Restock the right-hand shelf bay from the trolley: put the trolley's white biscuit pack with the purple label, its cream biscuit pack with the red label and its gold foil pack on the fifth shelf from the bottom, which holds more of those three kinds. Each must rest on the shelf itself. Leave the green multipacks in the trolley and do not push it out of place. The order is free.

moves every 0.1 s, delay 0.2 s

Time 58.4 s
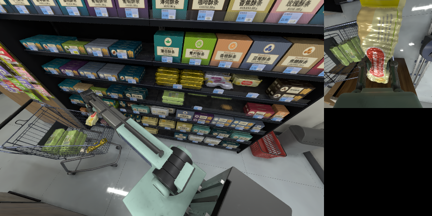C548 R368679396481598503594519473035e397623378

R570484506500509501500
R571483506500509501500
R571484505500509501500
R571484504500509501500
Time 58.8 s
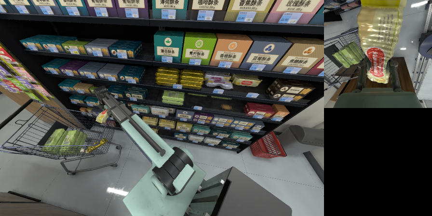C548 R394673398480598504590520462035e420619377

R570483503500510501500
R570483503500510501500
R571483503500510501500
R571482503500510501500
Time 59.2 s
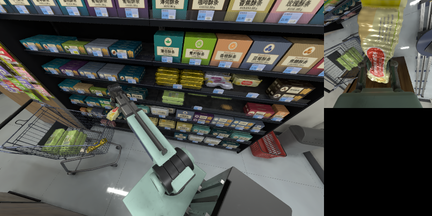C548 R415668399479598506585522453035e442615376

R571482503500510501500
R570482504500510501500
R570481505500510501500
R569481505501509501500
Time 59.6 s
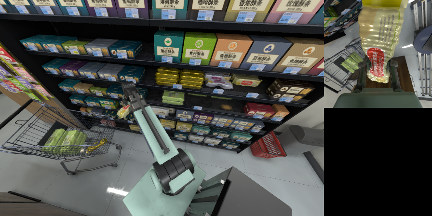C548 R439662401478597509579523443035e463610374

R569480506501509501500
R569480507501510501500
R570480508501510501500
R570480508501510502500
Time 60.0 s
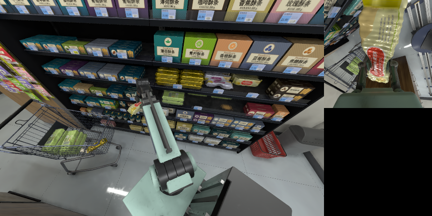C548 R462656403477597512572525435035e483605373

R570480507502509502500
R569480507502509502500
R569481507502509502500
R570481506503509502500
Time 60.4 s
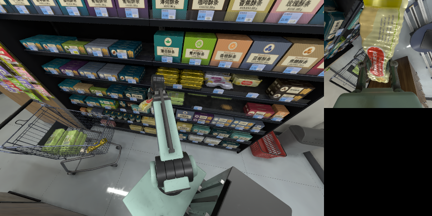C548 R486649405475596516563528428034e502601372

R571483505503509502500
R571483503504509502500
R571484500504510502500
R571485499505510502500
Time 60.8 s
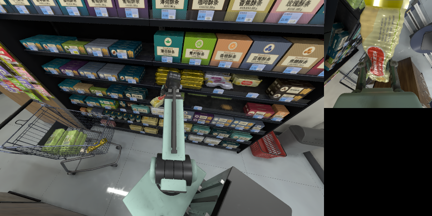C548 R509643407474594522555533423034e522597371

R571486497506510502500
R572487495506510502500
R572488494507511502500
R572489493508511502500
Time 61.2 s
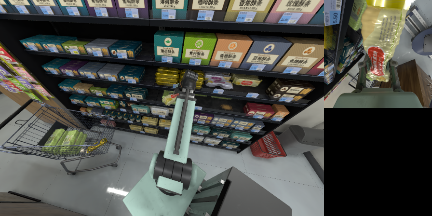C548 R533638406474592531544539419034e541594366

R571489492508511502500
R572489492509511502500
R572489492510511501500
R572489492511511501500
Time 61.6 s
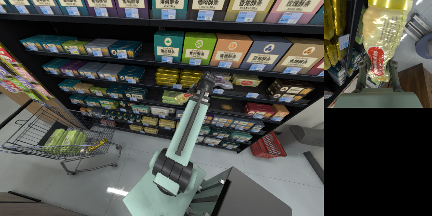C548 R557635404476588542533548419034e559593360

R572489492511512501500
R572488492512512501500
R572488493512511501500
R572488495513511500500
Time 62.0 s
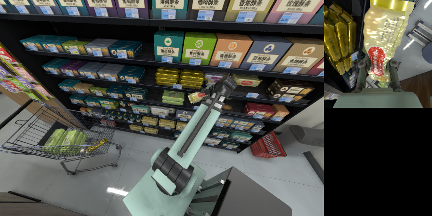C548 R582631401481581556521559422034e577593352

R572488496513511500500
R572487497514511500500
R572487497514511500500
R573487497514511499500
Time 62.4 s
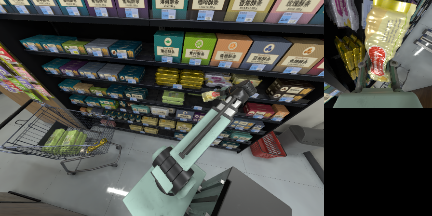C548 R606627400488571569511570430034e594594346

R573488497514512499500
R573488497514512499500
R573489496513512500500
R573490496513511499500
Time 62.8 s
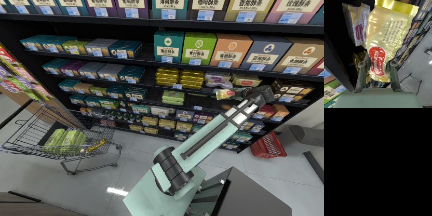C548 R630623399498559581503581441034e611596341

R573491496512511499500
R573492498512511499500
R573493500511510500500
R571494503509509500500
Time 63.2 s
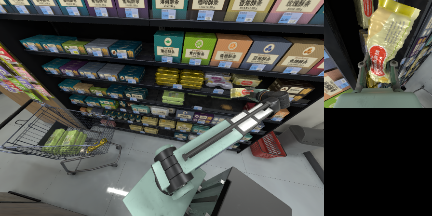C548 R655620398508547588497588454034e628599337

R562497507507507500500
R550498510505505499500
R530499509
R515499505501502499500
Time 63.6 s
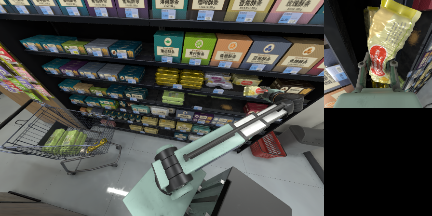C548 R676619400516538591493592462034e645601339

R504499501
hold
hold
hold
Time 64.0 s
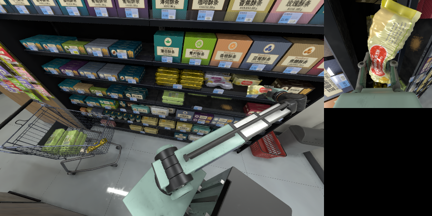C548 R680619402518537591493593463034e648601340

R502500512
R505501525501500500500
R508502539
R509502546502500500500
R510501549
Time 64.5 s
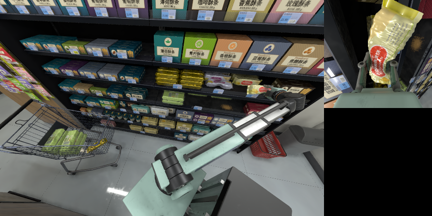C548 R681619407518537591493593464034e649602346

R510502551502500500500
R510504550
R509508548500500500500
R508514543497500500500
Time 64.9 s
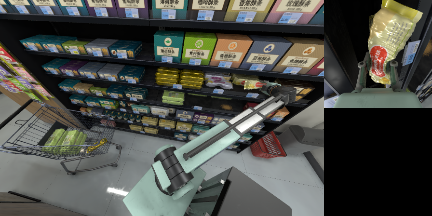C548 R685620423517535592493593465034e654603361

R507519538495500501500
R506523532493500501500
R505526527492501501500
R504527521492500501500
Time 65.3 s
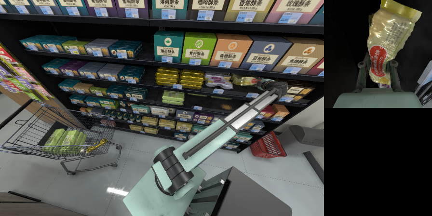C548 R687625438517539591493592462034e657606374

R502528516491500502500
R502528511491500502500
R501526507492500502500
R501518505
